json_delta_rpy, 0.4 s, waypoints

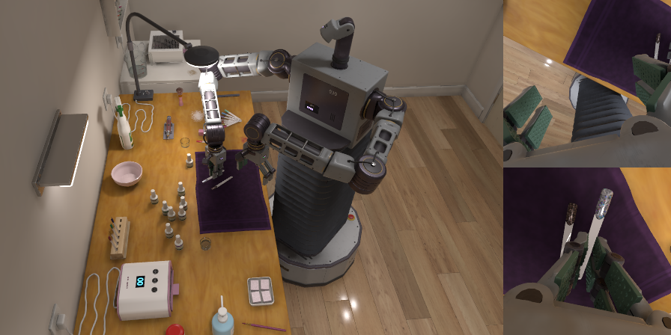R 442 -298 805, 1 -1 -100, -17 -98 1, 10. L 507 -30 1029, 0 0 -100, 0 -100 0, 112. Camera 1431 658 2219, -56 -43 -71, -63 77 3

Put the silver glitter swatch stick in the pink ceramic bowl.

{"right": {"position": {"x": 27.5, "y": -34.6, "z": 60.3}, "rotation": {"roll": 0.2, "pitch": 0.5, "yaw": 0.0}, "grip": 0.05}, "left": {"position": {"x": -0.3, "y": 0.3, "z": 0.2}, "rotation": {"roll": -0.1, "pitch": -0.1, "yaw": 0.0}}}
